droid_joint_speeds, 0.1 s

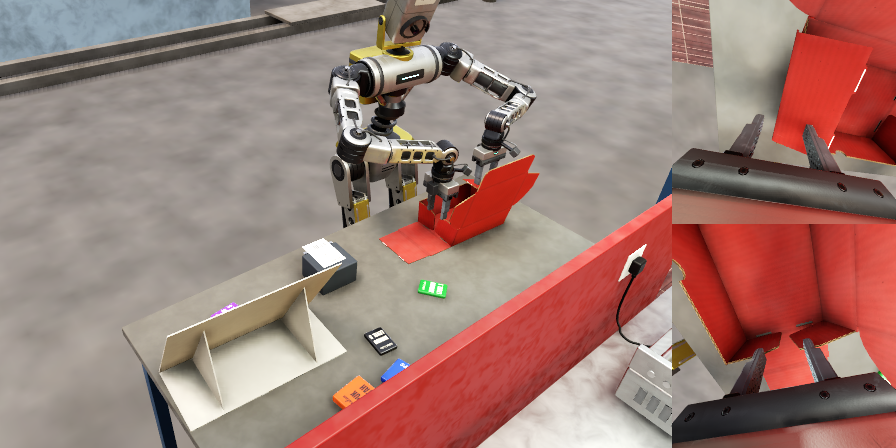R joints 77 33 -95 104 75 -80 -15, 410 -100 93, 2 0 -100, 100 -4 2, 52. L joints 61 41 -73 114 69 -96 69, 380 140 121, 0 0 -100, -1 -100 0, 55. Torso joints 460. Base. Camera 1434 -1241 1117, -65 48 -59, 57 82 3

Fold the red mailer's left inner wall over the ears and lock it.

[0.00, 0.00, 0.00, 0.00, 0.00, 0.00, 0.00, 0.50, 0.00, 0.00, 0.00, 0.00, 0.00, 0.00, 0.00, 0.50, 0.000, 0.000, 0.000, 0.00]
